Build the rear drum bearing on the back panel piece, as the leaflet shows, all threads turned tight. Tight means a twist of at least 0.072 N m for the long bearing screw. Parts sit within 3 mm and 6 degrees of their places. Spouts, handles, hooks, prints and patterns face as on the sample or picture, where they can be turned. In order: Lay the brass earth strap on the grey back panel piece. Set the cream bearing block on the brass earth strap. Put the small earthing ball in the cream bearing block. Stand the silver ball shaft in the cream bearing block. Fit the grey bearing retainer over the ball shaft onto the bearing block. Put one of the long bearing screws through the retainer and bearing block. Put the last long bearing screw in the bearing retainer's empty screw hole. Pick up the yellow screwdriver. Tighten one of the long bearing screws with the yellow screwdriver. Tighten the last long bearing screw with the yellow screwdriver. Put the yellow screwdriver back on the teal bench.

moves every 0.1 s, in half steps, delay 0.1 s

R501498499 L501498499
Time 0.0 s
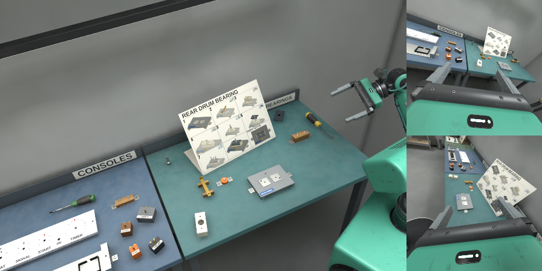C541 R604685485408540495480467592110e691743461 L453702326485521597596480519110e521757244

R501492499 L501494499
R501480499e500482500 L501480499e500482500
R501464499e499466499 L501464499e500464500
R503450497e500452500 L501450499e499452499
R503444497e503446506 L503444497e494450497
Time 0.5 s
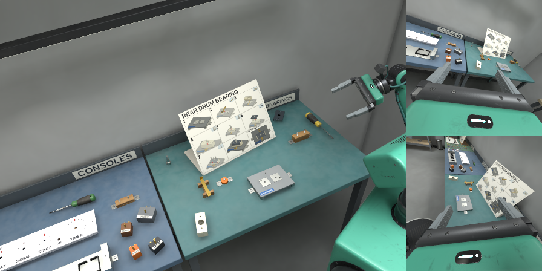C541 R604680486408540495480467592110e691739461 L453697326485521597596480519110e520753244

R501448499e502450504 L501448499e496452499
R501454499e500456500 L501454499e500456500
R501460499e500460497 L501460499e503460503
R501468499e497468492 L503468497e510464504
hold
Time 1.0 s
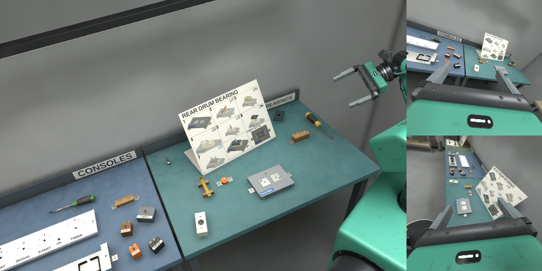C541 R604668485409540495480467592110e691727462 L453685326485521597596480519110e520741244

hold
hold
hold
hold
B501500499
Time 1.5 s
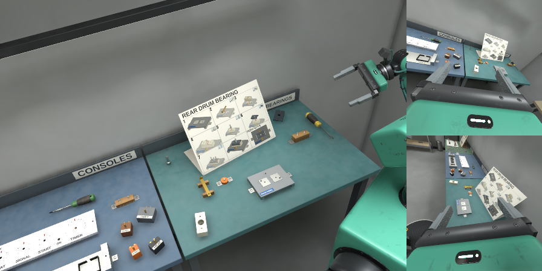C541 R604667486408540495480467592110e691725461 L453684326485521597596480519110e521738244

B505499490
B514497475
B523495458
B531493444
B535491434
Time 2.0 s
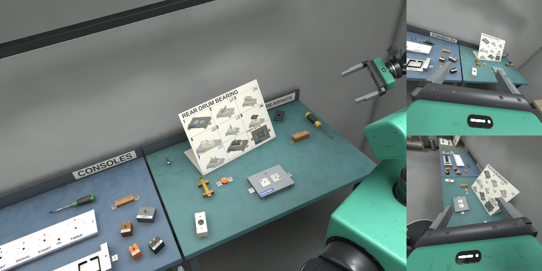C541 R613667490408540503488466593110e695725459 L448684344494521598597480511110e512738255

B538490429
B538490430
B535491434
B530492443
B523494456
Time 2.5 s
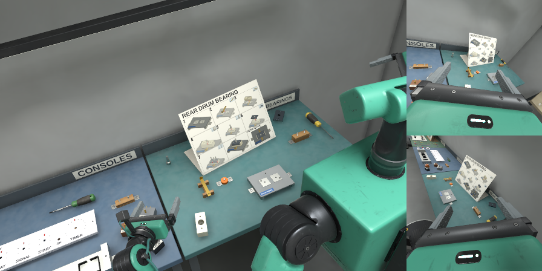C541 R640667502412540525511467594110e712725451 L445684401518521596597480487110e485738297

B515496473
hold
hold
hold
hold
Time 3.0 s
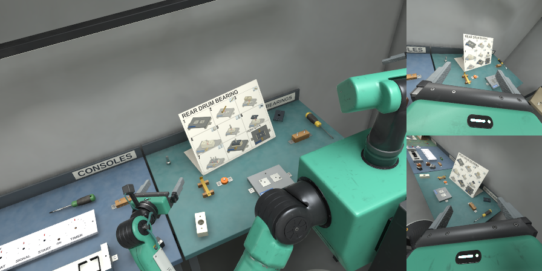C541 R648667503414540531517466593110e718725448 L447684415524521595596480480110e478739314

hold
hold
L501498499
hold
hold
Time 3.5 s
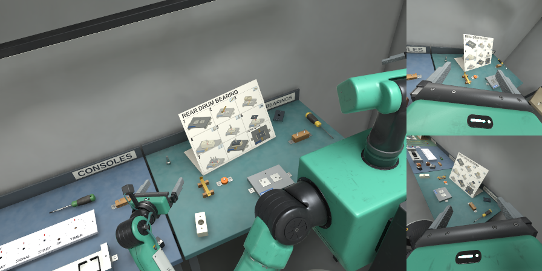C541 R648667504414540531517467593110e718725448 L447684415524521595596480480110e478738314

hold
R486514512493510499500 L503508508494512503500
R469532529487520496500 L507518519488526505500
R447552547478530494500 L510530533482542508500
R435566557474540493500 L512540543478556512500
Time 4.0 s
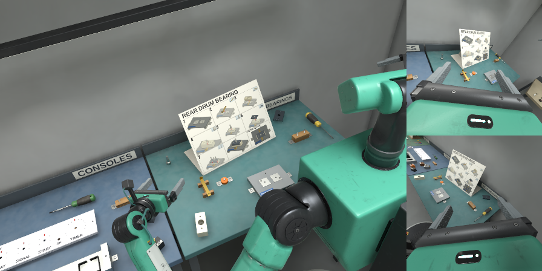C541 R644671508417543536525472593110e719724447 L448687418534527590593481470110e474736314

R429578567468546493500 L515548552475564518500
R426580570467548492500e525426541 L517548553474566523500
R434572564470546492500e516418557 L517544547480560522500
R445562555474540493500e498432565 L514538542486554522500
R453556549477536496500e468472571 L513534536488548519500
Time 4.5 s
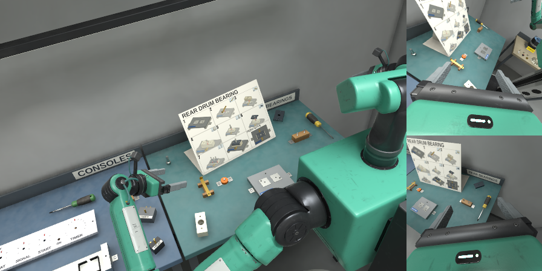C541 R625690525438560550559494581110e724709454 L451699431568552552568485428110e449714324

R458546543481530497500e446514569 L513528530491540519500
R462540536484526497500e435532563 L510524525494534519500
R465536533484524497500 L508524524495532517500e477488565
R464538534483524495500 L510524525497532516500
R456548543480530495500 L513532533497540519500
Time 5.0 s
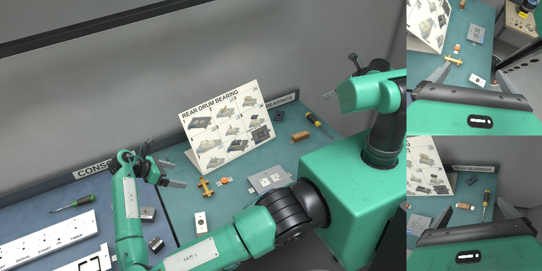C541 R614702536453571553577504564110e713710470 L453707439571566523541488410110e437696337

R445556552477536496500 L515538540497550524500
R437564559474540493500 L518542549500558530500e497522623
R431570565470544492500 L520546553503564532500e493492615
R429574567470546492500 L518548554506566535500e494476602
R427574569470548492500e373496555 L520550553510568533500e496470594
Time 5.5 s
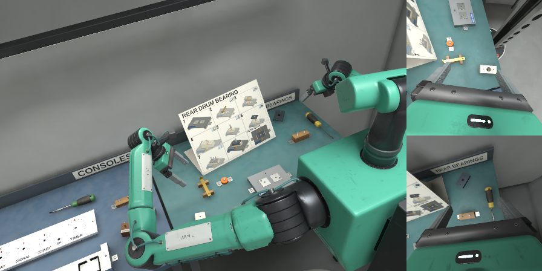C541 R598718552475585546594511532110e686718486 L457718451556582490496491400110e435702365

R429574570468548493500e387468554 L520550553514568532500e499464579
R431574570468548493500e388454553 L520550553519568530500e499462569
R436574569470546495500e380454543 L520550553521566527500e502462558
R440570567473544494500e367460531 L517550550524564524500e504474547
R445566561476542494500 L517548547527564521500e508494536
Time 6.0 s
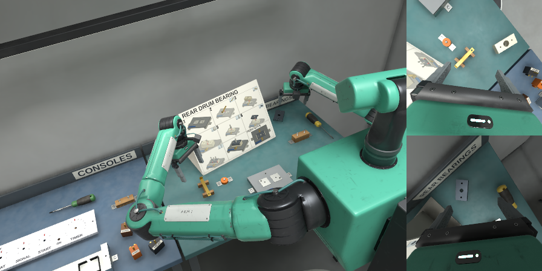C541 R578738570497597525599506488110e654711500 L461731466521596480441496420110e435693384

R454562548480534495500 L517552547529564518500e510512528
R469554534486524498500 L515552543529560513500
R485542519494512500500 L515548535525552509500
R495530509499504501500 L514542526519538506500
R502518504 L509534517510520504500
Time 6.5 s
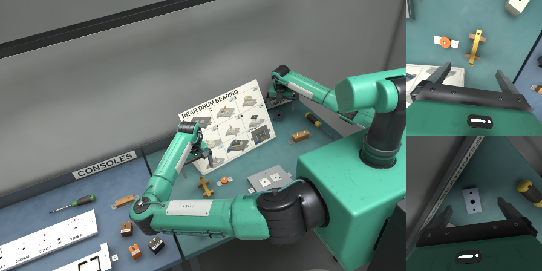C541 R568753580505599510594499466110e627703502 L464745477501600497408500460110e436694389

R501508501 L505526510504506501500
L502516504
R503502497 L503508500
hold
hold
